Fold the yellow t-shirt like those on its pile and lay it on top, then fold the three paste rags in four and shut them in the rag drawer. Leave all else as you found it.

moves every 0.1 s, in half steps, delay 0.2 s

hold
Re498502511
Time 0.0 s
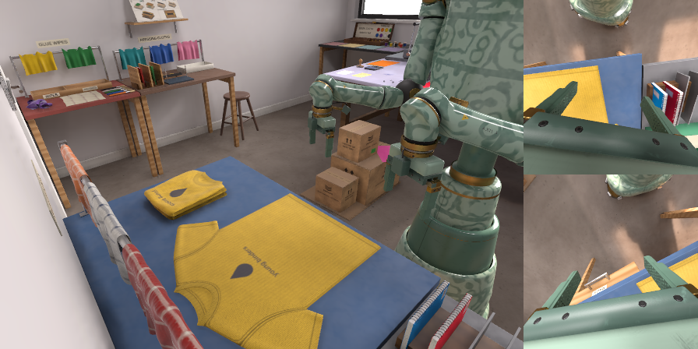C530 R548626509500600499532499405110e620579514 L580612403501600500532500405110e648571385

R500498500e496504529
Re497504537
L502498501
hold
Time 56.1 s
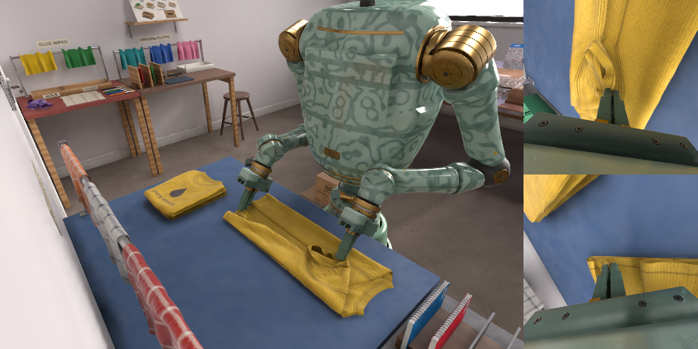C530 R479652457455582464564558551003e546611534 L545652401456582464564557552002e641605429

R500500500500500500519 L500498500500500500520
hold
hold
hold
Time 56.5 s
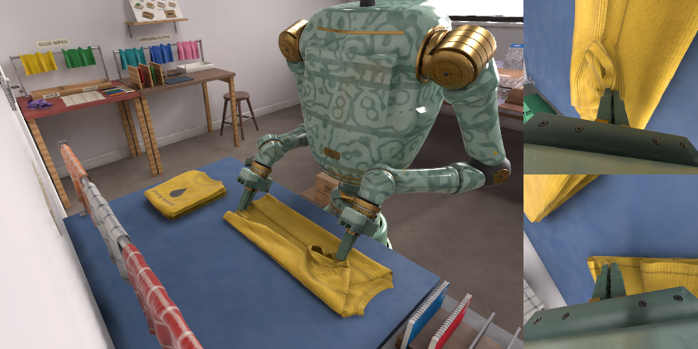C530 R479653457455582464564558551022e546611534 L545652401456582463563558552019e641605429

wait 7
R513488509501500498503 L515490510504502495503
R527478518504500495506 L527480518507502492505
R525476519504498493500 L525476519507500492500
R515474516504498493500 L517478517506500490503
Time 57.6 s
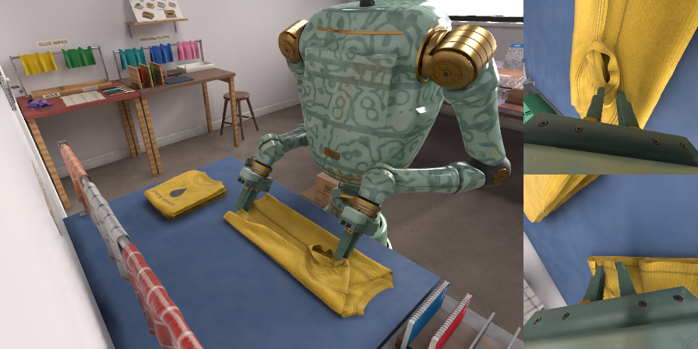C530 R481651458456583465564556552028e548611536 L547651403457583465565555552027e643604430

R507474514509500489500 L507480517510500485500
R502474510514502483505e461512484 L500480516514500483503e461518527
R498472509516500479500 L495480515514500483500e448520529
R496470507516500479503 L493482515513500482503e437520538
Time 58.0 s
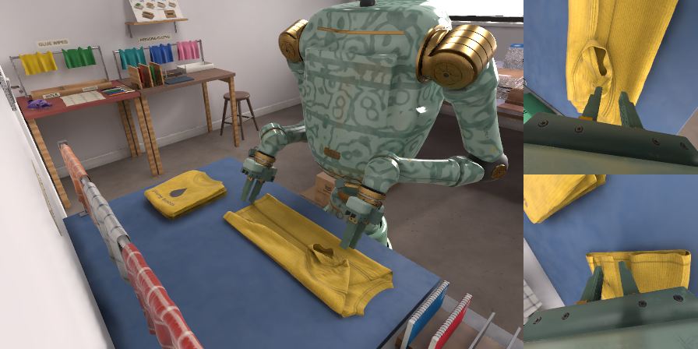C530 R484645462462587470568549555033e544611536 L550646407465589472570545556033e639606436

R492468506518500479500 L488482516514500481500e425520546
R489468504516500479500 L487482515513500482500e421516548
R492480501509502487500 L489488509509500489500e447510531
hold
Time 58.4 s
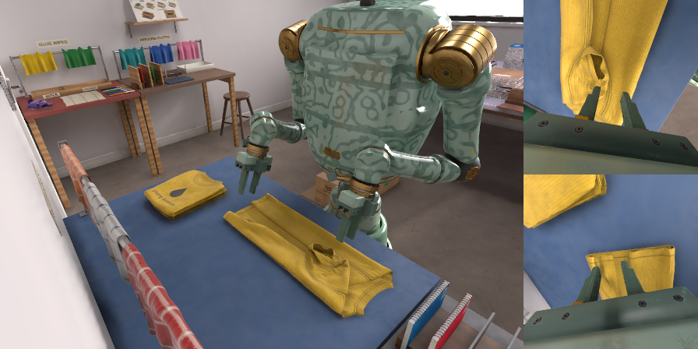C530 R483638464476595481574531560036e528614531 L549642410477596481575530560036e624610445

hold
R502498501
R499500502500498500500 L498500499498502499500
R499500502503494500500 L495500490501512496500
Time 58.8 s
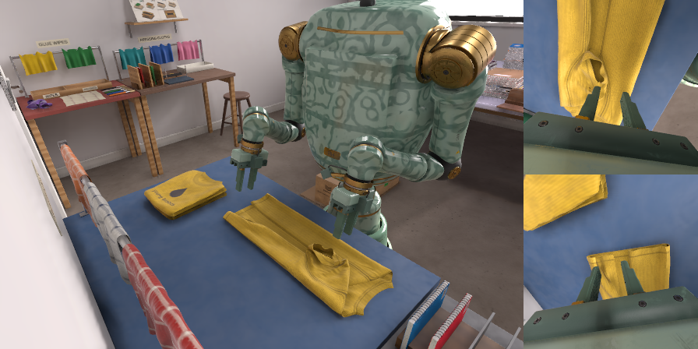C530 R483637464480596483575526560036e526614530 L548641410480597484575526560036e622610446

R500498500504490498500 L490500481502524491497
R497498497505488497500 L488500477502528491500
R495500496505488497500 L488500477502528491500
R497498497504486498500 L487502478504528490500
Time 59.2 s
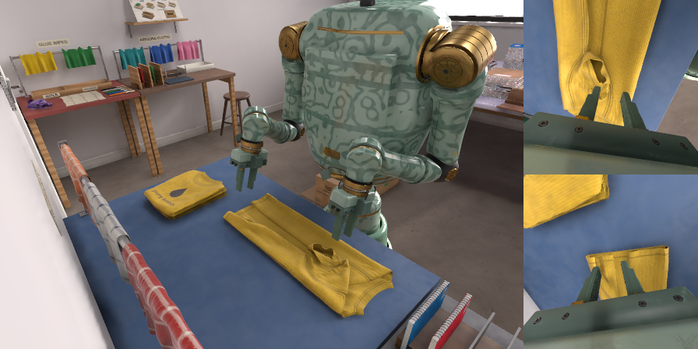C530 R482637464481597484572524565036e522614530 L546641408482598487583522551036e616612443

R497496497504486498503 L487502478504530490500e463508476
R494498498505488497500 L487502478502530491500e465506473
R493498496505488497500 L489502480501528490497e466504478
R494498495504486498500 L487502481502528489500e465504480
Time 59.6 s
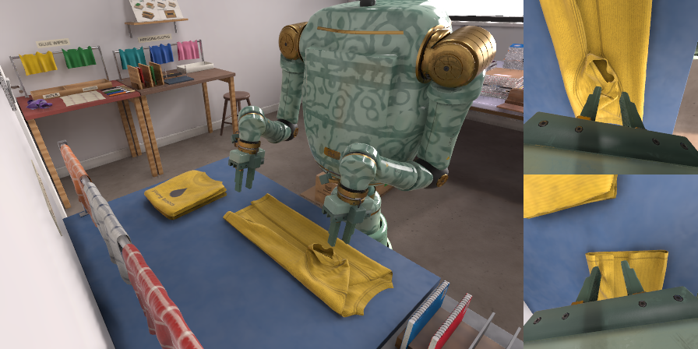C530 R481636463485598487564520574039e516613530 L543641402488599494595514528033e608614438

R492496493506486500500 L487502481504528490500e470502471
R494496495507488498500 L487504481502528491500e472502471
R492496493505488497500 L487504481502530491497e470500477
R492496493504486498500 L489504482502528491500e469500481
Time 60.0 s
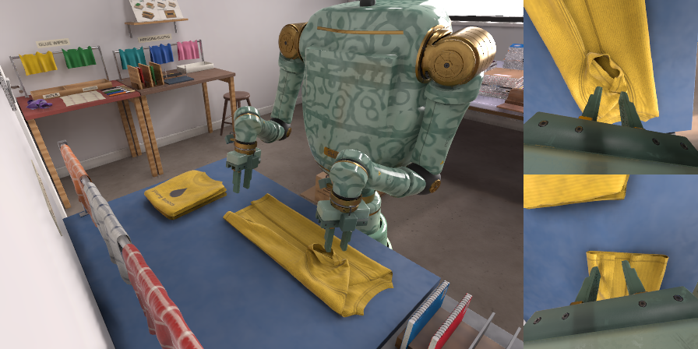C530 R480636462487599489557516580039e509611529 L541642398494600497599507510030e601614432

R492496493505484497500 L486506483502528491500e476498476
R492496493507480492500 L483518483501526496500
R491494492509476489503 L482530481500522500500
R489494491511474491500 L482538481500520500500
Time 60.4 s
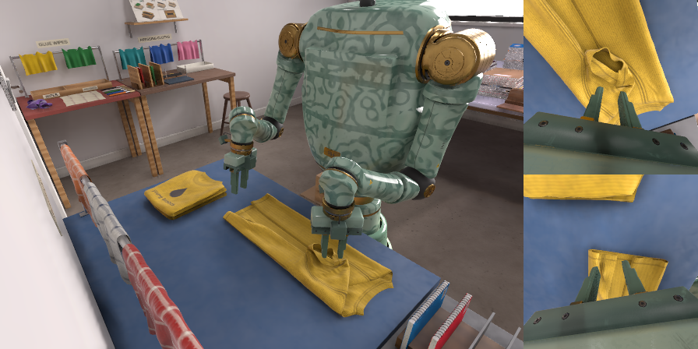C530 R478635460490599492548511587039e501609528 L537644394500600500599500487027e597614425

R487494491511474491500 L483538486500520500497
R488494492507472492500 L493528499499516502500
R489496491504472495500 L504518514499510502500
R491498492503472497500 L514510533
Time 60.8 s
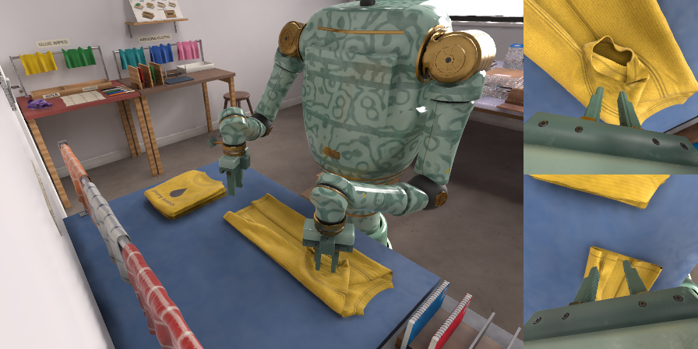C530 R475635458498600499530501595042e491605524 L534652391501600500596499472024e600613415

R489498491501472498500 L516504546
R488498492500474500500 L516502548e524504524
R491500492497476500500 L518502550
R491500492497476500500 L519500551
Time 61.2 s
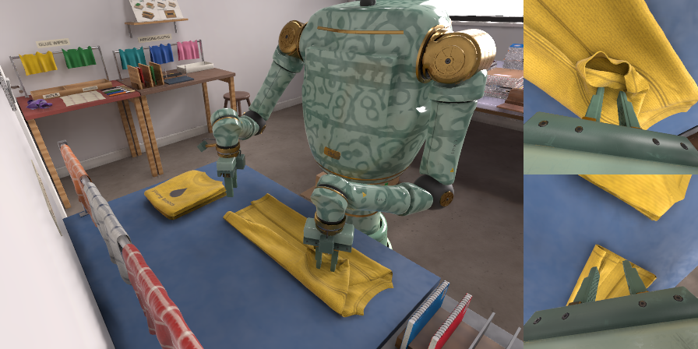C530 R473634456500600501508499600042e487603522 L536654399500600499595500469024e604614419

R492498493500478500500 L519500551
R492498493500478500500 L517500547
R492500493500478500500 L514500542500500500503
R491500495500478500500 L508500533500502500500
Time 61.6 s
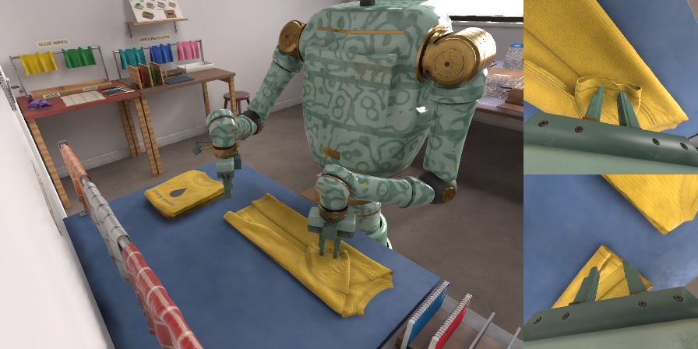C530 R471634455500600500490500600042e486602521 L540654410500600499595500469024e610614426

R490498494500478500500 L503496524502504501507
R492498493500478500500 L500482518503510500500
R494500495500480500500 L498468514501514498508
R492500493500480500500e501500493 L499454510498516499500e480500533
